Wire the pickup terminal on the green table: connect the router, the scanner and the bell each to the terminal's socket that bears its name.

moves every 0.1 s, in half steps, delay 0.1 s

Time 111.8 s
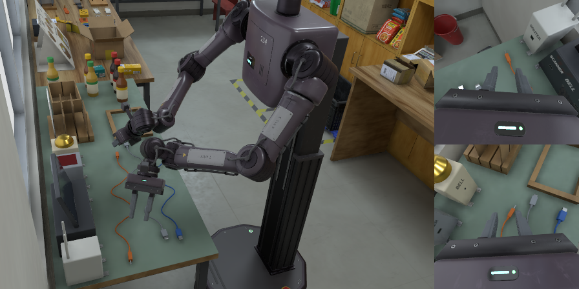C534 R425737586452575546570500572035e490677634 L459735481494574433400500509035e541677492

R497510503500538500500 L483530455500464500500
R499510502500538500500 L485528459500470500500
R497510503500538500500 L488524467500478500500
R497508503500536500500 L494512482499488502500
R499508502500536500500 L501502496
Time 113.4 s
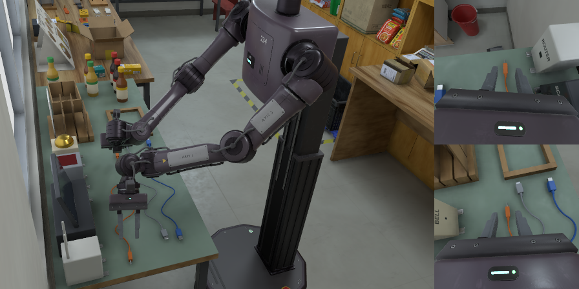C534 R423742586484575564597500525035e489674609 L455742472511573433401500484035e531675506

R503496503
L504496501
hold
R501510508 L506516489500502500500
R498530522 L510548472500504500500
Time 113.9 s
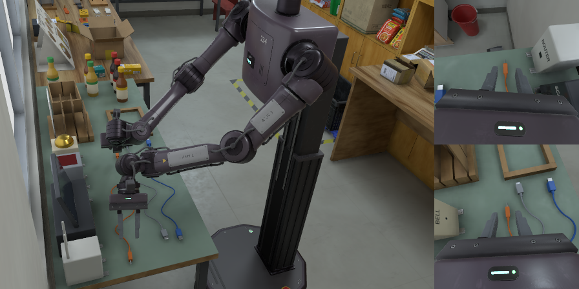C534 R423743587484575564597500525035e490674609 L455743471510573433401500484035e532675506

R499546530500498500500 L513562469500504500500
R499548530 L508554481500504500500
R498542524499498502500 L505534491
R500530513 L504512498502502501500
R502518504
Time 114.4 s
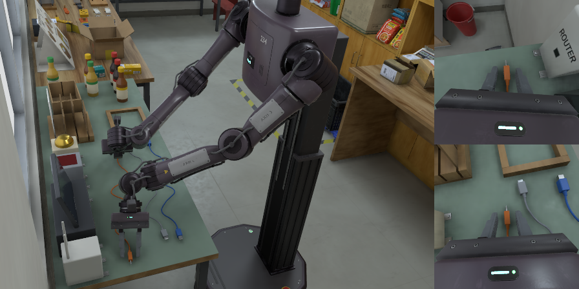C534 R422755593483575564596500526035e493676607 L457756466509574433401500487035e530675510

hold
hold
R503496503
R503496503500500500465 L502496501500500500465
R503496503
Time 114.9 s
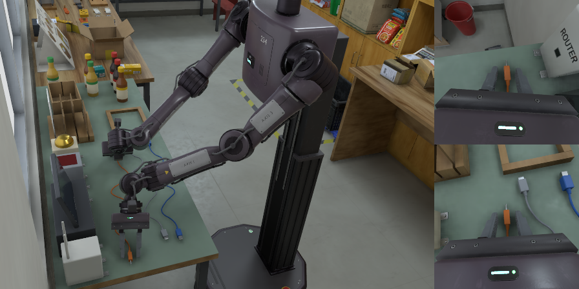C534 R422756593483575564596500526035e493676606 L457756465509574433401500487035e531675509

hold
hold
hold
hold
hold
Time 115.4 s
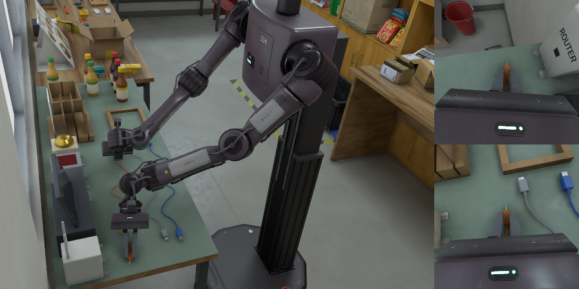C534 R422756593483575564596500526011e493676606 L457756466509574433401500487011e530675510

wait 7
R503498503
hold
R503498505
hold
hold
R500476503500496500500 L503472503500504500500e505504494
R499456502500490500500 L501450506500510500500e521512478
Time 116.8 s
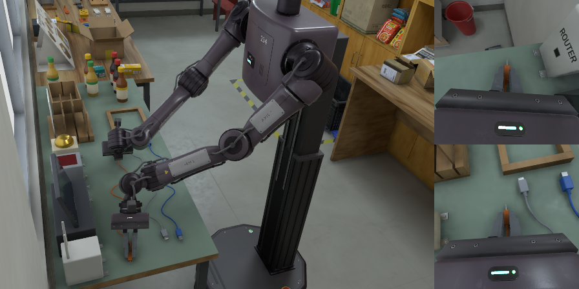C534 R421754593482575563596500528011e493677608 L456754466508574433401500488010e532676509

R496458502500480500500 L495452512499520502500e531516469
R494470501500470500500 L493468518497530500500e534516468
R490482500500466500500 L489482520498536499500
R488488498500466500500 L488490521500538500500
R490492497500464500500e509510530 L488496521500536500500
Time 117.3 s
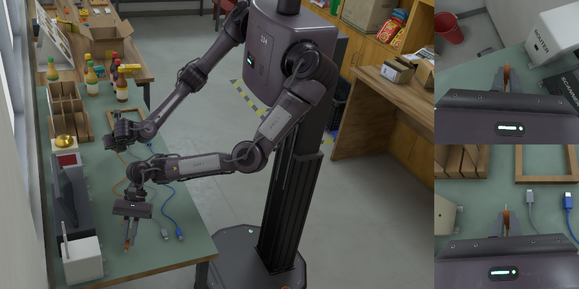C534 R419747593466576556585500552011e493680623 L454746470489574433401500516010e542681500

R491494495500464500500 L488496521500536500500
R491494495500466500500 L487496523500538500500
R490494497500466500500 L488498524500538500500
R490496497499464502500 L488498524502536501500
R490496497499464502500 L487496525502536501500
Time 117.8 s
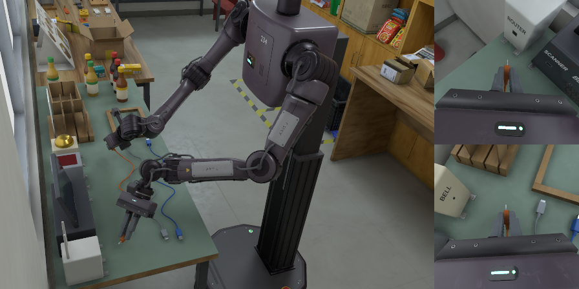C534 R416746591449576541563500578011e497682633 L450746476467574441413500549010e552684495

R491498495500464500500 L487496528500536500500
R491498495500464500500 L486496533500536500500
R491498495499466502500 L485496531500538500500
R492496494499466502500 L484496536502538501500
R492496494500464500500 L483496543502536501500e513506506
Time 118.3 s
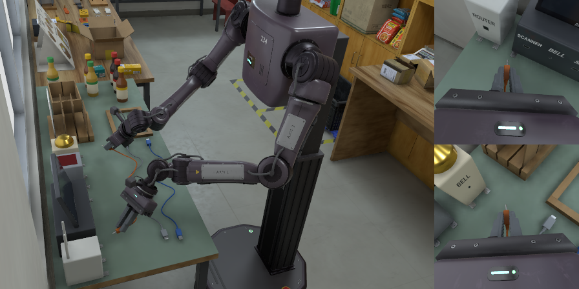C534 R413746590438575522534500594011e503684643 L445745485449574456435500576010e560685493

R491498492500464500500 L479496550500536500500e505506509
R489498494500464500500 L473496558500538500500
R489498494500464500500 L472496557500534500500
R488496493500464500500e517504514 L469498534500522500500
R488496495500466500500e514502509 L471502510502512501500
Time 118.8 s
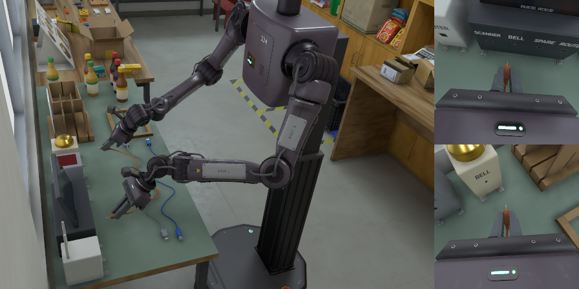C534 R409745588434576501500499600011e508685650 L437745498438574473461501592010e558686494

R486496491500466500500 L483500499
R484494492500464500500
R479496491498464499500
R476496491497466500500
R475498490499476502500
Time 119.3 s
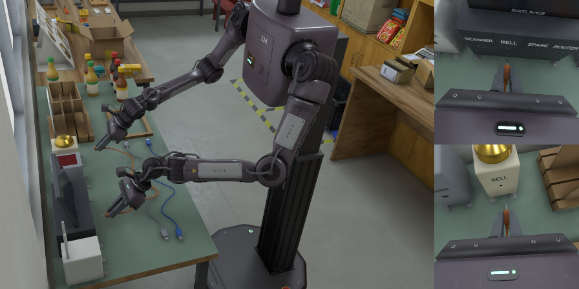C534 R403745585438575479468500595011e507684652 L435745498437574475463500593010e557685495

R476502491500488500500
R486500491
L503498500
R503496500
hold
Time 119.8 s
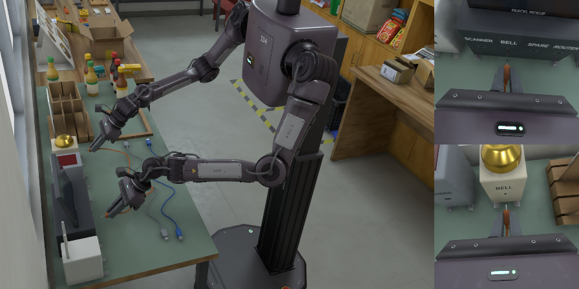C534 R400745584439576475463500593011e504683650 L435745498437574475463500593010e557685495

R500498500 L500498500
R485498493 L485500493
R472498487 L469500487
R472498487502500501500 L469498487
R479498491 L478498489
